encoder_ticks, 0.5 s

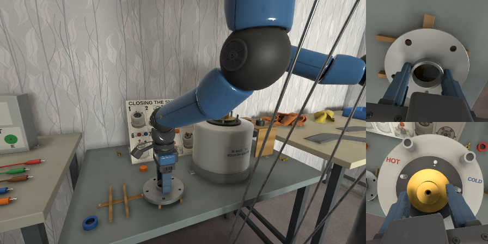R joints -37 -9 118 -5 -87 13, 388 -9 278, 34 15 -93, 40 -92 0, 60. L joints 13 -12 79 0 -67 -104, 312 272 39, -1 0 -100, -100 1 1, 51. Torso joints 839. Base. Camera -169 406 394, 89 -37 -27, -38 -93 2
1629,1941,3390,1991,1055,2190,60,2200,1913,2945,2045,1283,869,51,839,0,0,2048

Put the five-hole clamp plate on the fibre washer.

1830,1951,3437,2053,801,1729,28,2198,1848,3222,2044,1070,870,41,839,0,0,2048
